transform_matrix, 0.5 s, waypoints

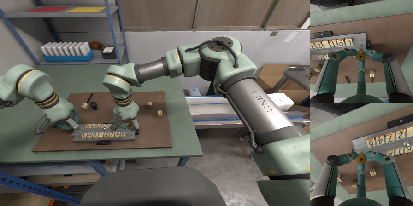R 424 86 974, 0 -1 -100, 75 66 -1, 24, tips 0 -20 146, 18 10 146, -17 9 146. L 429 324 987, 7 -3 -100, -37 93 -6, 24, tips 0 19 147, 18 -11 146, -18 -10 146. Base. Head -3 45. Camera 107 -2 1425, 71 -4 -71, -6 -100 0
right matrix: -0.662 0.750 -0.002 0.424 0.750 0.662 -0.010 0.086 -0.006 -0.008 -1.000 0.974; gripper: 0.024; thumb: 0.000 -0.020 0.146; index: 0.018 0.010 0.146; middle: -0.017 0.009 0.146
left matrix: -0.925 -0.373 0.068 0.429 -0.376 0.926 -0.033 0.324 -0.051 -0.056 -0.997 0.987; gripper: 0.024; thumb: 0.000 0.019 0.147; index: 0.018 -0.011 0.146; middle: -0.018 -0.010 0.146
base: 0.000 0.000 0.000
head: -0.060 0.782

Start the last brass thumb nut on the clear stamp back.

right matrix: -0.662 0.750 0.009 0.424 0.750 0.662 -0.001 0.086 -0.006 0.006 -1.000 0.973; gripper: 0.009; thumb: 0.000 -0.016 0.145; index: 0.012 0.007 0.145; middle: -0.013 0.007 0.145
left matrix: -0.925 -0.373 0.068 0.429 -0.376 0.926 -0.033 0.325 -0.050 -0.056 -0.997 0.974; gripper: 0.009; thumb: 0.000 0.015 0.145; index: 0.014 -0.008 0.145; middle: -0.013 -0.008 0.144
head: -0.048 0.782
